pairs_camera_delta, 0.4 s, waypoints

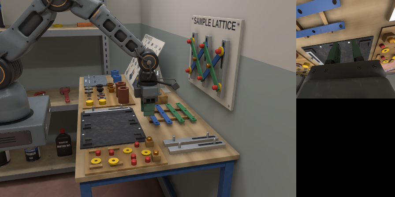R -2 44 940, 0 94 35, 23 34 -91, 33. Base. Camera 440, 0 -94 -34

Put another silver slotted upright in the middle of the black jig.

position x=+123 y=+38 z=-87 rotation rx=-0.2 ry=+0.9 rz=+0.0 | base forward=+0 left=+0 turn_left=+0.0
